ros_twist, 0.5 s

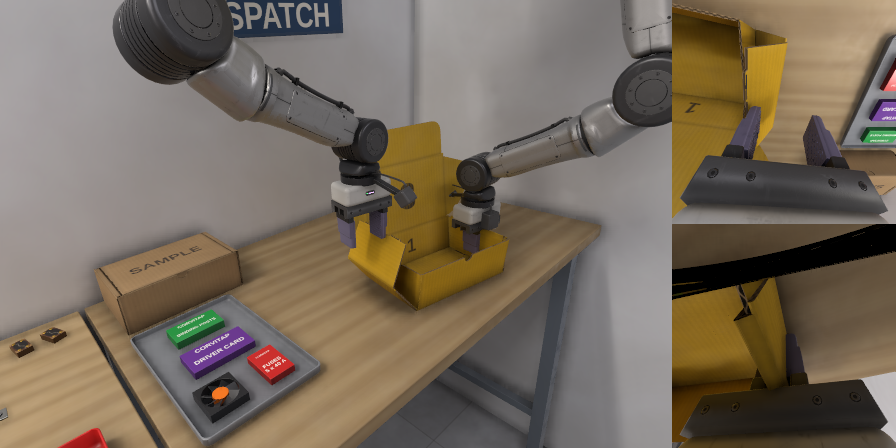R 156 -108 884, 0 0 -100, 62 -79 0, 9. L -30 127 1001, 0 0 -100, -62 79 0, 54. Base. Camera -725 72 1321, 91 14 -39, 12 -99 -6

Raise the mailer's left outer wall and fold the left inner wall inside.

right_twist: {linear: {x: 0.000, y: 0.000, z: 0.000}, angular: {x: 0.00, y: 0.00, z: 0.00}}
right_gripper: {position: 0.007}
left_twist: {linear: {x: 0.064, y: -0.081, z: -0.035}, angular: {x: 0.00, y: 0.00, z: 0.00}}
left_gripper: {position: 0.094}
cmd_vel: {linear: {x: 0.000, y: 0.000}, angular: {z: 0.000}}
